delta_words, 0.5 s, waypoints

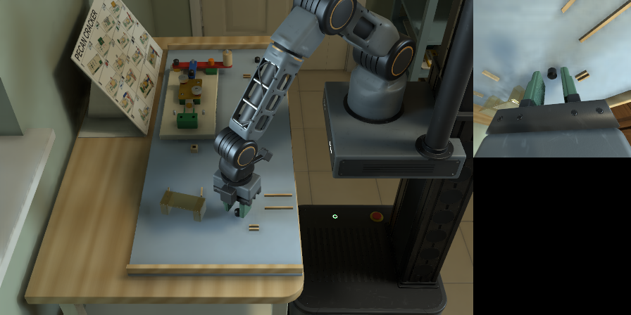R -18 983 845, 0 100 0, 86 0 -52, 31. Base. Camera 1025, -2 70 72, 100 2 0

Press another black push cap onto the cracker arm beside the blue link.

R down 13 tipaway 0 B500500500
